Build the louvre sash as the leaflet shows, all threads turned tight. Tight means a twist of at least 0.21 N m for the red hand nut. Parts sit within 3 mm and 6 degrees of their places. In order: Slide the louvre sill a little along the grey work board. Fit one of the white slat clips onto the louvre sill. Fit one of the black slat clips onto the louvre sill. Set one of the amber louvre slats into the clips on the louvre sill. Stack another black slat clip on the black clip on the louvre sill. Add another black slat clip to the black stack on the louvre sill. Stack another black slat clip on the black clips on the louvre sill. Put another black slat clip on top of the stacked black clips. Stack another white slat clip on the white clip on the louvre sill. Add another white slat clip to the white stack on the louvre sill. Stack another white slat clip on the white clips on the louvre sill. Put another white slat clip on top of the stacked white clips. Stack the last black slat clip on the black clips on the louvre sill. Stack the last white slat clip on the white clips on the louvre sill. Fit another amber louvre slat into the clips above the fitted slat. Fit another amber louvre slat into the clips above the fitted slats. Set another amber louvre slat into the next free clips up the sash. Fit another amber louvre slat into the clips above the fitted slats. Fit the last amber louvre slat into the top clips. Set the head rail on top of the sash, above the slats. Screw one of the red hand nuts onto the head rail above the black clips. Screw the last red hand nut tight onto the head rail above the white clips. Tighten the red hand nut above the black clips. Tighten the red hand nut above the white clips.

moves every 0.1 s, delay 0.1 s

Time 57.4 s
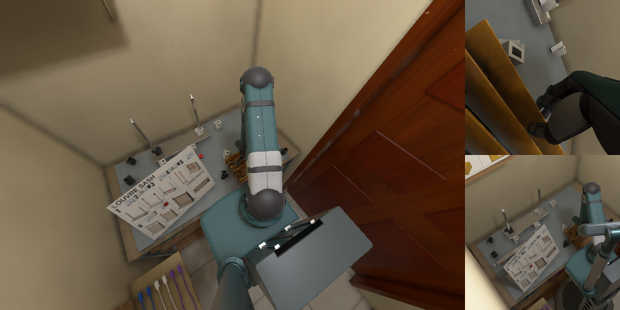C559 R516711385535591522446500584014t515532624i524561625m506562625e517573354

R500500500
Ri500495500m500495500
Rt500503500i500494500m500495500
Rt500503500i500495500m500495500
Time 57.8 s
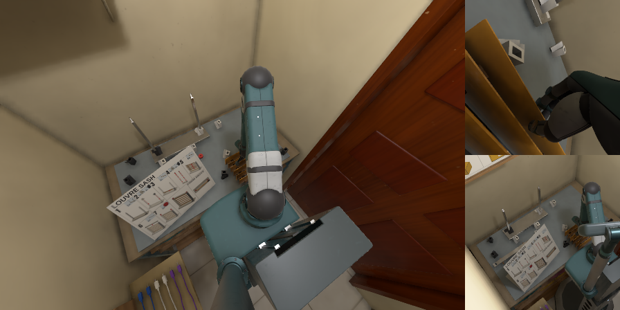C559 R517711385535591522446500584006t516536624i524556626m506557625e517573355

Ri500495500m500495500
Rt500502499i499498499m500499499
Rt500504499
hold
